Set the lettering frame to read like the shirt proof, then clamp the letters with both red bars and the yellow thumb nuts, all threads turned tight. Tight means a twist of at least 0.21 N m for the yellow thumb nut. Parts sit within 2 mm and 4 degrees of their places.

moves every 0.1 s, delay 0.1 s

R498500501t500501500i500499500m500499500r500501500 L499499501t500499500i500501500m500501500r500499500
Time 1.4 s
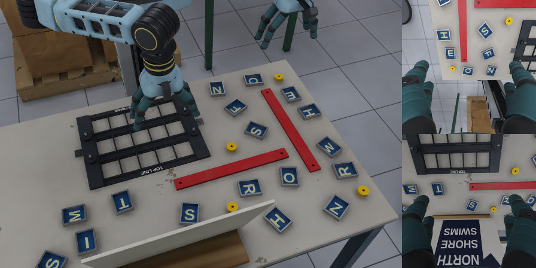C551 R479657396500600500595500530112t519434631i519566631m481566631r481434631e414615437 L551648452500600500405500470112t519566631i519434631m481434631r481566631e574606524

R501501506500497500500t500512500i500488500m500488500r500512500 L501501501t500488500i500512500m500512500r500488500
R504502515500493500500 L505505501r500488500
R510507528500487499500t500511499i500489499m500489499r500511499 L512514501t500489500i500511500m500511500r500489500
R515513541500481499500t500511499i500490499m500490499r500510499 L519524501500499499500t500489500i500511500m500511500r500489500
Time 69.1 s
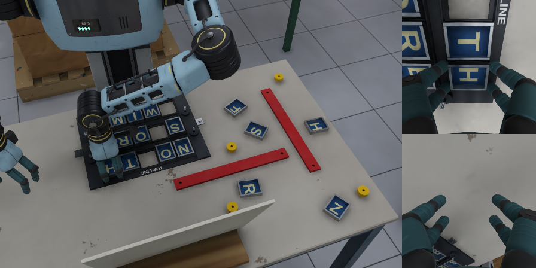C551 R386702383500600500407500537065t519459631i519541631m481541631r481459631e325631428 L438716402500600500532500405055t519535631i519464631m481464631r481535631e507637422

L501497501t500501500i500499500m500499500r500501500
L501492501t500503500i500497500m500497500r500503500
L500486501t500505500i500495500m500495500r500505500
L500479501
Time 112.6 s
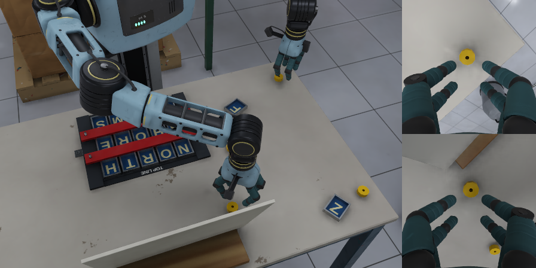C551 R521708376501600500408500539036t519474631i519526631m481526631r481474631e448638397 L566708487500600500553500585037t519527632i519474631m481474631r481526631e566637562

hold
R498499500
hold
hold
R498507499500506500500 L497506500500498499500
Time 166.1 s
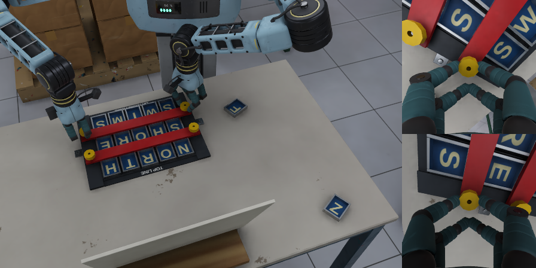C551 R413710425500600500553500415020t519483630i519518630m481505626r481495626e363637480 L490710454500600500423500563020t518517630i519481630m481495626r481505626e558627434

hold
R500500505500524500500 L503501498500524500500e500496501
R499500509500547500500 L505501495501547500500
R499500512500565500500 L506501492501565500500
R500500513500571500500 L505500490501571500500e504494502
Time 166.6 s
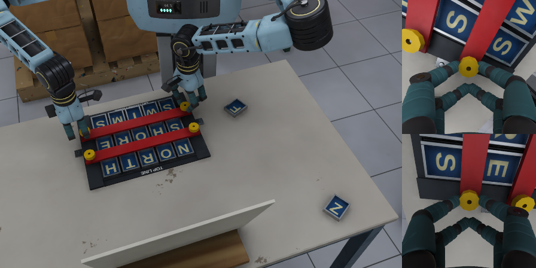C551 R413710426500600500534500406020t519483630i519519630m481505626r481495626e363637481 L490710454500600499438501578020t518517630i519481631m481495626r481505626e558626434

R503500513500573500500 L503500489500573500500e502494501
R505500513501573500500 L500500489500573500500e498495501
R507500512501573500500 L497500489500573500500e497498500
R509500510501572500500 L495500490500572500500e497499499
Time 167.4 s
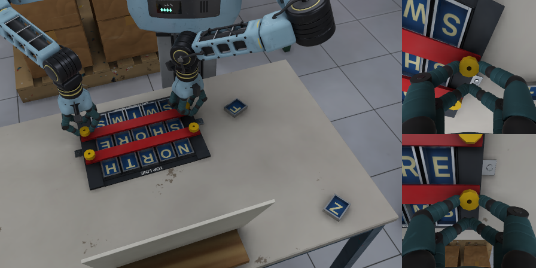C551 R416710432500600500403500477020t519483630i519519630m481505626r481495626e362637483 L489710447500600500585500553020t518518630i519482630m481495626r481505626e557623434

R512499499500573499500 L488500499500572500500
R511499497500572500500 L488500502500572500500e487500498
R510499495500573500500 L489499504500572501500e488499499
R508499493500573500500 L490499507500573501500e489499499
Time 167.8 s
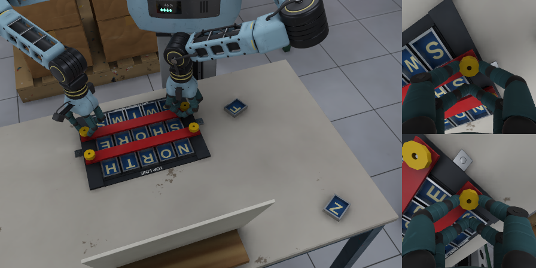C551 R420710431500600500418500558020t519482630i519518630m481505626r481495626e363637480 L486710447501600501596499471020t519518630i519482630m481495626r481505626e554624434

R506499492500573500500 L492499509500572501500e492501499
R504499491500573499500 L493499510499572501500e490500500
R501499491500573499500 L495499511500572501500e492500500
R499499491500573500500 L498499512500573501500e495499500
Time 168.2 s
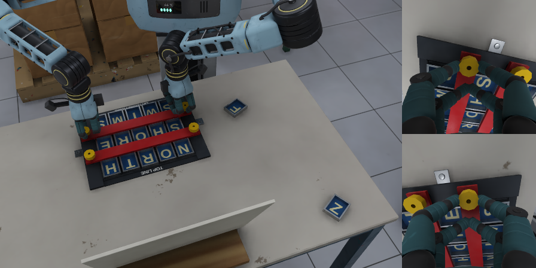C551 R422710428500600500489500599020t519482631i519518630m481505626r481495626e364637476 L483710449501600500542500409020t519518630i519482630m481495626r481505626e550624433

R496499492500572500500 L500499512500573500500e496498500
R494499492500573500500t500531484i501458469 L503499512500573500500
R492498494500573500500 L505499511500573500500
R491498496500573500500 L507499510500573501500
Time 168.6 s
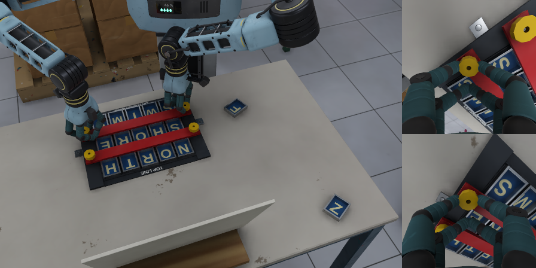C551 R421710425500600500567500574020t519482631i519517630m481505626r481495626e365637474 L483710453501600500460501409020t519518630i519482630m481495626r481505626e549623433

R490498499500573500500 L509499508500573501500e507496501
R490498501500569500500t500524489i501465479m500478485r500522485 L509498506500569501500t500477490i500536478m500522485r500478485e505494502
R493498502500551500500t500508497i500487495m500492496r500508496 L507498504500551500500t500492498i500514495m500508496r500492496
R497498502500526500500t500499500i500501500m500501500r500499500 L504499502500526500500t500501500i500499500m500499500r500501500
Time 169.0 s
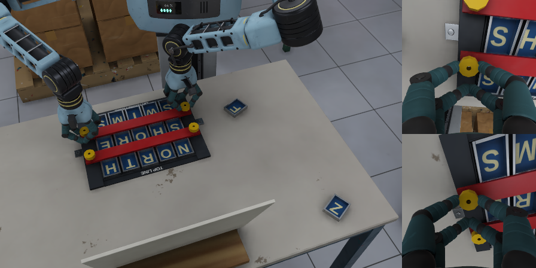C551 R417710423500600500600500499020t519482631i519518630m481505626r481495626e364638476 L485710455500600500405500469020t519518630i519482630m481495626r481505626e551623434

R503498502500488500500t500497500i500503500m500503500r500497500 L498499501500488500500t500503500i500497500m500497500r500503500
R508499502500456500500t500495500i500504500m500504500r500496500e503497492 L494499499500455500500t500505500i500496500m500496500r500504500
R511499503500434500500t500493500i500508500m500513503r500487503 L491499497499434500500t500508500i500494500m500487503r500513503
R512499503500426500500t500495500m500515504r500485504 L491500494499426500500t500505501i500494500m500485504r500515504
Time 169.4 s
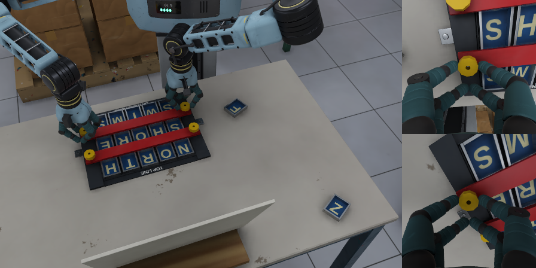C551 R417710424500600500600500496027t518478631i519521631m481508626r481492627e364638476 L485710455500600500404501472027t519521630i519477631m481492626r481508626e551622434

R511499506500424500500t500498500i500503500m500513503r500486503 L493500492499424500500i500498500m500486504r500513504e496503499
R510500508500424500500m500509502r500491502 L495500490500424501500r500509502e499501500
R508500511500424500500 L497500490500424501500m500495501
R506499512500424501500r500497501 L500500489499423500500
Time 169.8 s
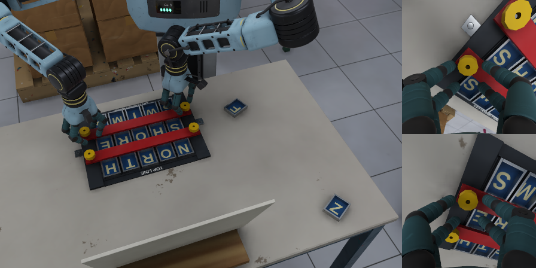C551 R421710425500600500567500574037t518473631i519527631m481523630r481477630e365637474 L482710453501600500460500408037t519526631i519473631m481477631r481523630e549624433

R503499513499423501500 L503499489499423500500m500498500
R500499513500423500500e498497509 L505499490500423500500e506500501
R497500513500423500500e496497510 L507499491500424500500e508497501
R495499512500424500500m500501500e496497511 L509500493500424500500
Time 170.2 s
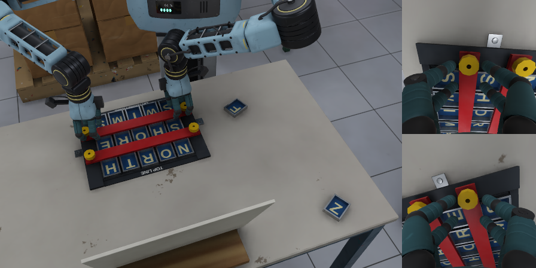C551 R422710429500600500483500599037t518473631i519526631m481525631r481474631e364637476 L483710449500600500547500412036t519526631i519473631m481474631r481525631e551624433

R493499510500424500500 L511500495499424500500
R491499508500424500500 L513500498499424500500
R490500505500424500500 L514500500499423500500
R489500503500423500500 L513500503500424500500e511499502
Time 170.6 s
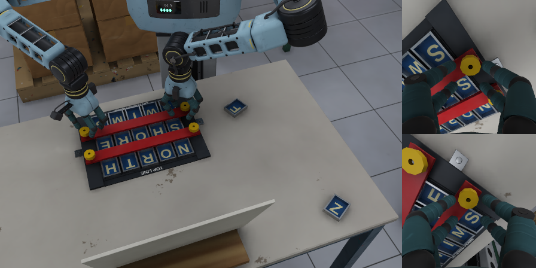C551 R419710432500600500413500549037t518473631i519526631m481526631r481474631e363637480 L486710446500600500598500482036t519526631i519473631m481474631r481525631e554624434

R489499500500423500500 L512500505500423500500
R489499498499423500500 L511499508500424500500
R490499495499424500500 L509499510500423500500
R492500493499424500500e501496499 L507499511500424500500e504501501
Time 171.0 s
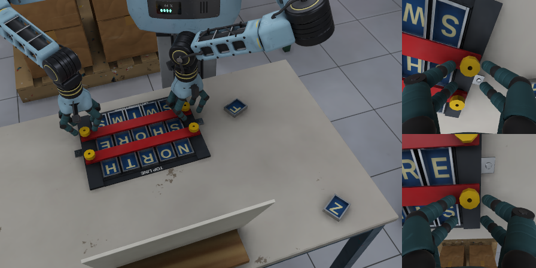C551 R416710432500600500408500462037t518473631i519526631m481526631r481474631e362637484 L490710447500600500575500566036t519526631i519473631m481474631r481525631e558624434

R494500491500424501500e501496494 L504500512499424500500e502501499
R496499490500423501500t500505500i500496500m500496500r500505500 L502500512499424500500t500494500i500505500m500505500r500496501e499501499
R499499489500423501500 L499500513499423500500e495504499
R501499489500427500500t500505500i500496500m500496500r500505500 L497500512500427500500t500494500i500505500m500505500r500496500e496505498
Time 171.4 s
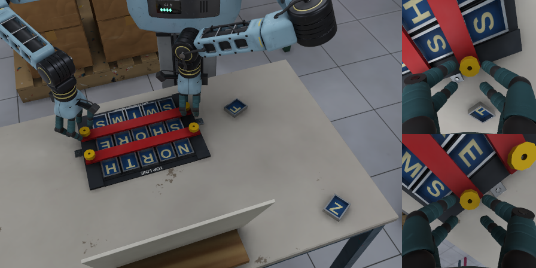C551 R413710429500600500472500404035t518475631i519526631m481525631r481475631e362636483 L491710451501600500496500600034t519525631i519474631m481475631r481525631e559624434

R502499492500448500500t500504500i500496500m500496500r500504500 L497500509500448500500t500499500i500502500m500502500e497504498
Rt500501500i500499500m500499500r500501500 Lt500494498i500508498m500507498r500492498
Rt500507498i500488497m500489497r500512496 Lt500489495i500517494m500515494r500484494
Rt500515493i500476490m500477490r500524489 L501500502500498500500t500488495i500518493m500517493r500483493
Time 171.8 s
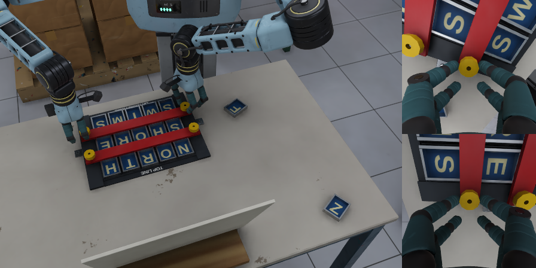C551 R413710426500600500538500407026t518480631i519522631m481521631r481480631e363636480 L490710454501600500435500576025t519520631i519478631m481480631r481520631e557625434

R501499502499500500500t500520491i500469485m500471486r500529485 Lt500489496m500511496r500489495
Rt500516493i500474488m500483491r500517491 L501499501t500489497i500517494r500495499
Rt500515495i500476490m500490496r500509496 Li500516495m500501500r500498500
Rt500513496i500479492m500493498r500507498 Lt500490498i500514496m500500501r500500501
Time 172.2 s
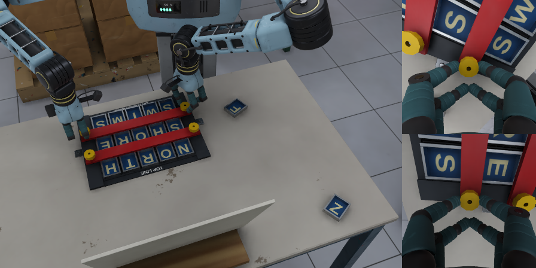C551 R413710426500600500539500408021t518482630i519520630m481506626r481496625e363636481 L490710454501600500433500575022t519518630i519480631m481493626r481507626e557626434

Rt500511497i500481493m500495499r500505499 Lt500492498i500512496m500498501r500502501
Rt500509497i500483494m500498499r500503499 Lt500494498i500509497m500496502r500504502
R501499501t500506499i500488497m500502501r500498501 L503500501t500496499i500506499m500493503r500507503
Rt500504499i500491498m500505502r500495502 L504500501t500497499i500505498m500493502r500507502
Rt500503499i500494498m500506502r500493502 Lt500497499i500504499m500494502r500506502
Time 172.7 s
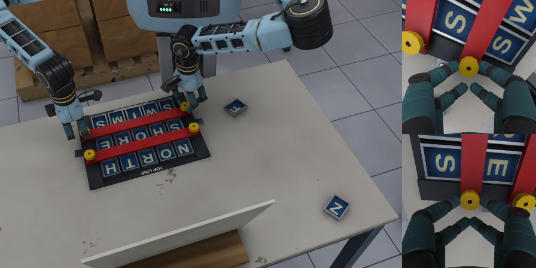C551 R413710426500600500539500408022t518482630i519521631m481508627r481494627e363636481 L490710454501600500434500575023t519519631i519479631m481489628r481510628e557625434

Rt500502499i500495498m500506502r500493502 Li500503499m500496501r500504501
Rt500501500i500495499m500506502 Lt500494499i500505499m500499500r500500499
Rt500503500i500493499m500502501r500498501 Lt500491497i500509497m500505498r500495498
Rt500506499i500488497m500496499r500504499 Lt499490497i500511497m500507498r500493498
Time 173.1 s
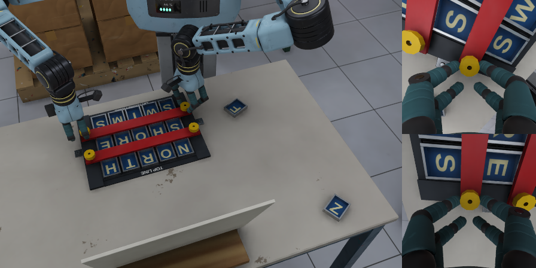C551 R413710426500600500539500408024t518481631i519521631m481514630r481487629e363636481 L490710454500600500434500575024t519520631i519480631m481484630r481516630e558625434

R501499502500507500500t500512496i500480493m500486495r500513495 L503500500500507500500t499486495i500518493m500513495r500487495
R500499506500529500500t500521490i500466482m500473485r500526485 L504500497500529500500t499476489i500532484m500524487r500476487
R500499510500553500500t500530483i500456470m500467475r500533475 L506500494500553500500t500468482i500542472m500531477r500469477
R501499512500569500500i500456470m500471478r500528478 L506499491500569500500m500528479r500473479e504494502
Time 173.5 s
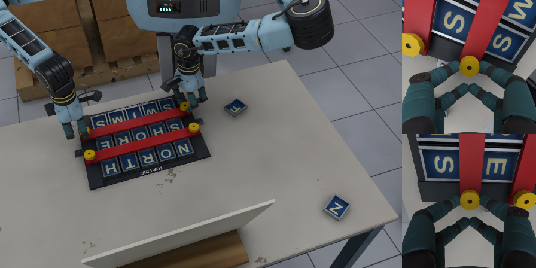C551 R413710426500600500530500405021t518483630i519520631m481506627r481495626e363636481 L491710453500600500441500581021t518519631i519481630m481494626r481505626e558625434

R503499513500574500500t501530484i500455469m500471478r500529478 L504499489500575500500t500468483i500543471m500528479r500472479e502493502
R505499512500576500500 L501499488500576500500e500494501
R508499511501576500500 L499499489500576500500i500543470e500497500
R510499509501576500500 L496499490500577500500e497498499
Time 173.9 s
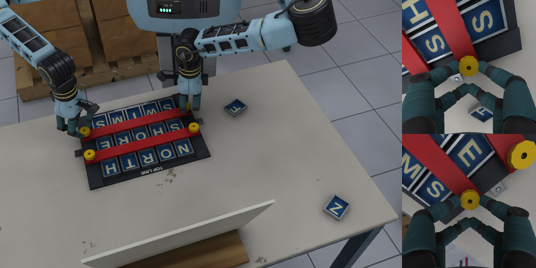C551 R413710430500600499450499413020t519484630i519520631m481506626r481496626e362637484 L491710450501600500520500598020t519518630i519481630m481495626r481504626e559624435

R511499507500576500500 L494499491500577500500e494499499
R512499505500576500500 L492499493500577500500e491498499
R512499502500576499500 L490499495500577500500
R512499500500576499500 L489499498500577500500
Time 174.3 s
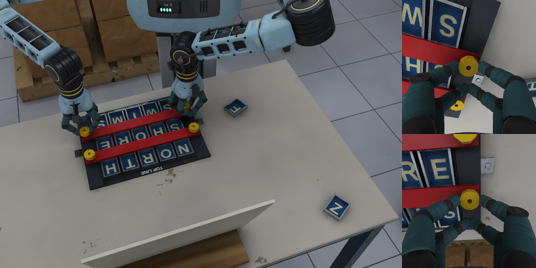C551 R417710432500600500401500485020t519483630i519519631m481506626r481496626e362637483 L489710447500600500589500546020t519517630i519481630m481495626r481504626e557623434

R512499498500576500500e504500486 L489499501500577500500
R510499495500577500500e505498485 L490499504500577500500
R509499493500577500500 L491499506500577500500
R506499492500577500500 L492499509500577500500e489499499
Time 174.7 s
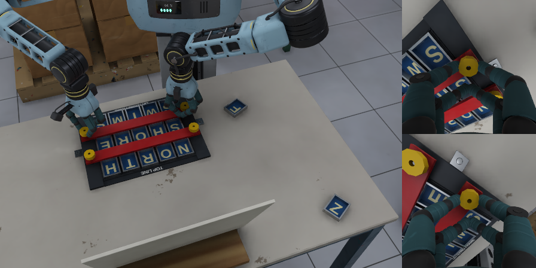C551 R421710431500600500426500567020t520483630i519519631m481506626r481496626e363637479 L485710447500600500592500460020t519517630i519481631m481495626r481504626e554624434

R504499491500576500500 L494499510500577500500e489498500
R502499491500576500500 L497499512500577500500e492498500
R499499491500576500500 L499499513500576500500e494498500
R497499492500577500500 L502499513500576500500
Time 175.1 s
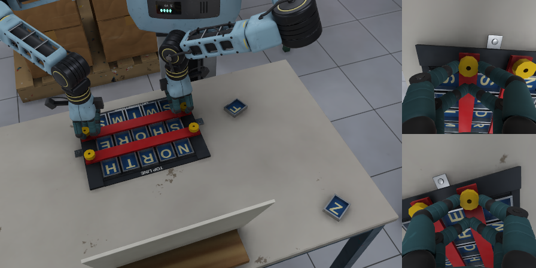C551 R422710427500600500506500600020t519483630i519519631m481506626r481496626e365637475 L483710450500600500526500403020t518517630i519481631m481495626r481504626e550624433

R495499493500577500500 L505499513500576500500
R493499495500576500500 L507499512500576500500
R491499497500576500500 L510499510500576500500e504496501
R490499499500576500500e499498506 L512499508500576500500e504494502
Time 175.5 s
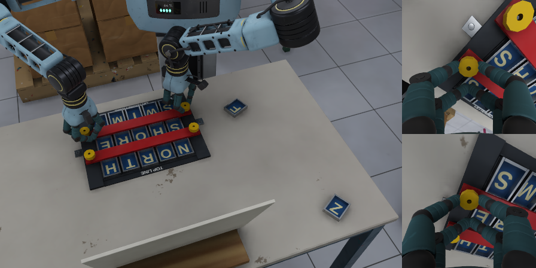C551 R420710424500600500582500558020t519483630i519519631m481506626r481496626e365638474 L483710453500600500441500419020t518517630i519481630m481495626r481504626e550624433

R491499501500570500500t499521491i501468483m500479487r500520487 L512499506500569500500t500479491i500532483m500519488r500481488
R494499502500549500500t500505498i500492497m500495497r500505497 L509499504500549500500t500495499i500508498m500505498r500495498
R499499502500520500500t500498500i500501500m500501500r500499500 L505499502500519500500t500501500i500498500m500499500r500501500
R505499502500481500500t501497500i500503500m500503500r500497500 L499499500500481500500t500503499i500496500m500497500r500503500
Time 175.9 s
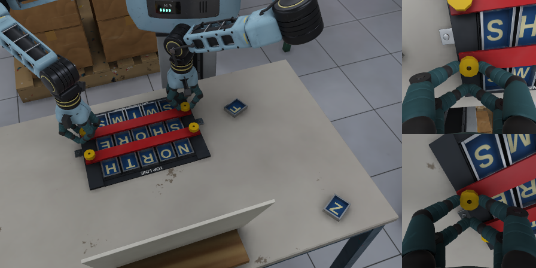C551 R416710423500600500598500482021t519482631i519519631m481506627r481496626e364637476 L486710455501600500401501486021t518519631i519481631m481494626r481505626e552622434

R509499502500450500500t500494500i500506500m500509501r500491501 L494499499500450500500t500505499i500493500m500491501r500509501
R512499503500431500500t500492500i500508500m500513502r500485503 L491500496499432500500t500506500i500493500m500487503r500514503e492502499
R512499504500425501500t500494500i500504500m500513503r500485504 L491500494499425500500t500506500i500497500m500486503r500514503
R511499507500424501500t500499500m500510503r500488503e502498494 L493500491499423500500t500502501i500499500m500489503r500511503
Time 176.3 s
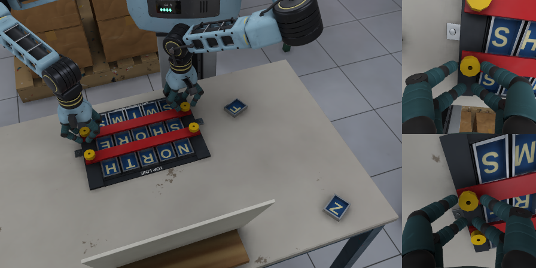C551 R418710424500600500598500521034t519475631i519525631m481514628r481487627e365638475 L485710455501600500414501449033t518524630i519475631m481486628r481513628e551623434

R509499509500424500500m500507502r500492502e501497497 L495499490500423501500m500493502r500508502
R508499511500424500500e500497500 L498499489499423501500
R505500512500424500500e499500503 L501500489499424500500m500498501
R502500513500423500500e498499505 L503500489500424500500
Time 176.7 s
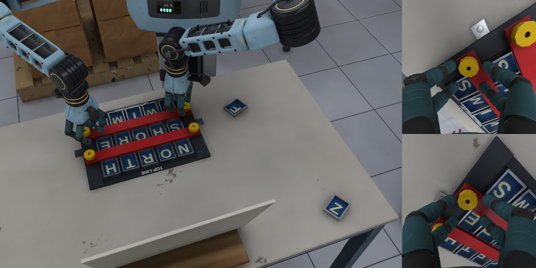C551 R421710426500600500545500589037t519474631i519527631m481524631r481476631e365637474 L483710451500600500486500401037t518527631i519474631m481476631r481524630e550624433

R499500513500423500500m500501500 L505500490500424500500m500499500
R497499512500423500500 L508499492500423500500m500499500
R495499511500424500500 L510499494499423500500e510499501
R493499510500424500500 L512500496499424500500e510496502
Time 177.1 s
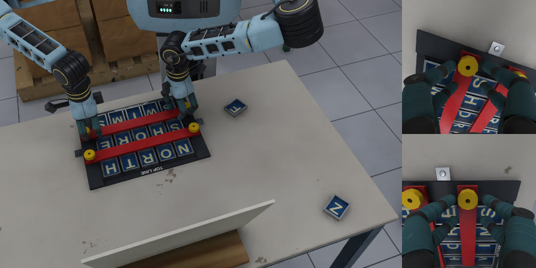C551 R421710430500600500457500591036t519474631i519527631m481526631r481475631e364637477 L484710447500600500569500428036t518526631i519474631m481474631r481525631e552624433

R491499508500424500500 L512500498499424500500
R489499505500424500500 L513500501500424500500
R489499502500423500500 L513499503500423500500
R489500500500423500500 L512500505500423500500e512500501
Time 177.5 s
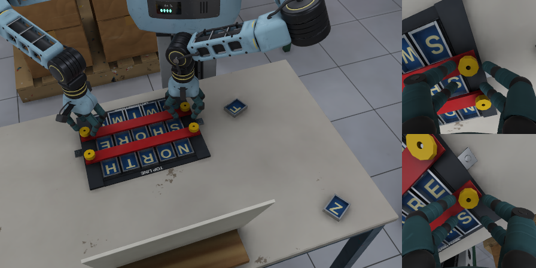C551 R418710432500600500403500524036t519474631i519527631m481526631r481475631e362637482 L488710446500600500600500509036t518526631i519474631m481474631r481525631e556624434

R490500497499423500500 L511500508500424500500e509499501
R491499495499424500500 L508500510499424500500e504499501
R492500493499424500500 L506500512499424500500e505501500
R494499491500424501500 L504499512499423500500e502503500
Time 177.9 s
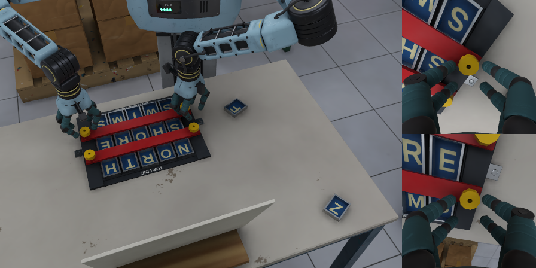C551 R415710432500600500421500438036t519474631i519527631m481526631r481475631e362637484 L491710448500600500555500583036t518526631i519474631m481474631r481525631e559624434

R496499489500423501500t500504500i500495500m500495500r500504500 L501499513500423500500t500495500i500504500m500505500r500496500e500504499
R500499489500423501500 L498500513500423500500e498505498
R502499490500431500500t500504500i500495500r500504500 L497500512500431500500t500495500i500504500m500505500r500496500e496505498
R502500494500453500500t500504500i500495500m500496500r500504500 L498500508500454500500t500496500i500504500m500504500r500496500
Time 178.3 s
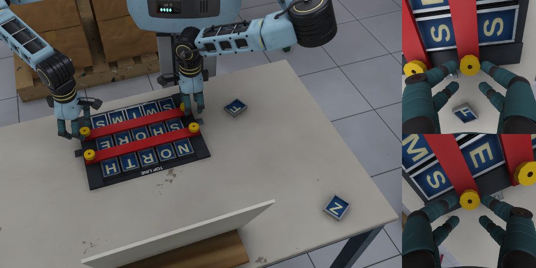C551 R413710428500600500499500400030t519477631i519524631m481523631r481477631e362637482 L492710452500600500469500595030t518523631i519476631m481477631r481523631e559625434

Rt500503499i500493498m500494498r500506498 L499500504500477500500t500498500i500501500m500502500r500499500
Rt500512496i500479492m500480493r500520493 Lt500492497i500511497m500511496r500490497
Rt500519492i500469485m500472486r500528486 Lt501485494i500521492m500521491r500480492
R500499501i500468484m500476487r500524487 Lt501482492i500525489m500524489r500476489
